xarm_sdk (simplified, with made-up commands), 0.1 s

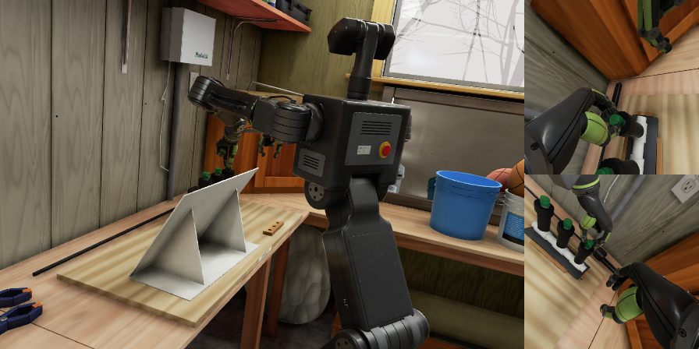R 582 -126 251, 0 0 -100, 71 71 0, 36, tips 15 21 125, 24 72 126, 6 72 125, -10 40 66, -21 39 59. L 608 54 203, 4 -1 -100, -95 30 -4, 15, tips 16 -33 123, 24 -64 125, 7 -62 124, -10 -43 56, -22 -42 51. Base. Camera -829 901 584, 79 -56 -24, -55 -83 12
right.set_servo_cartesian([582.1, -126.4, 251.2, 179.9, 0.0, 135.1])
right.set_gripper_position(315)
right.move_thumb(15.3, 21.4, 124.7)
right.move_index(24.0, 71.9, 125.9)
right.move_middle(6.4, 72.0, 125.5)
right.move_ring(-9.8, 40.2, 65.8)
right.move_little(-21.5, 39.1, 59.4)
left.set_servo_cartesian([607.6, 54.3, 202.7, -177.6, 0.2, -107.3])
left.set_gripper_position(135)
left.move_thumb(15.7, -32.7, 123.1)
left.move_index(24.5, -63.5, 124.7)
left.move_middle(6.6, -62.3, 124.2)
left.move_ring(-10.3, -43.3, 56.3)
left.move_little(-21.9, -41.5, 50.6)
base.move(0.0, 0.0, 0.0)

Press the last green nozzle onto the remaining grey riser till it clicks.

right.set_servo_cartesian([583.6, -126.8, 250.4, 180.0, -0.1, 135.0])
right.set_gripper_position(312)
right.move_thumb(15.4, 21.2, 124.7)
right.move_index(24.0, 72.0, 125.9)
right.move_middle(6.4, 71.6, 125.4)
right.move_ring(-9.8, 40.2, 65.9)
right.move_little(-21.3, 39.2, 59.4)
left.set_servo_cartesian([603.9, 55.2, 185.7, -179.0, 0.3, -107.4])
left.set_gripper_position(4)
left.move_thumb(19.2, -63.4, 109.3)
left.move_index(21.1, -47.3, 119.6)
left.move_middle(5.8, -46.9, 117.4)
left.move_ring(-10.4, -43.5, 56.1)
left.move_little(-21.6, -41.5, 50.5)
base.move(0.0, -0.1, 0.0)
